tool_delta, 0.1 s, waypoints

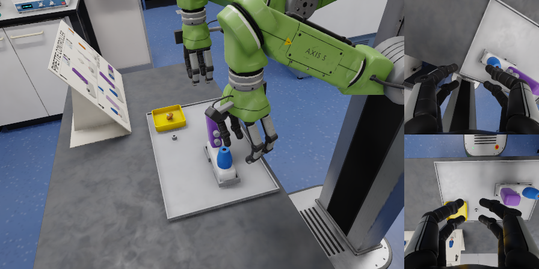R -36 379 701, 0 100 0, 27 0 -96, 27, tips 18 -21 147, 18 22 147, -18 21 147, -18 -21 146. L 59 405 437, 1 100 0, -61 0 79, 49, tips 18 33 147, 18 -33 147, -18 -33 147, -18 33 147. Base. Camera 570, -5 65 76, 100 7 0

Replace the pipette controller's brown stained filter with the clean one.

done
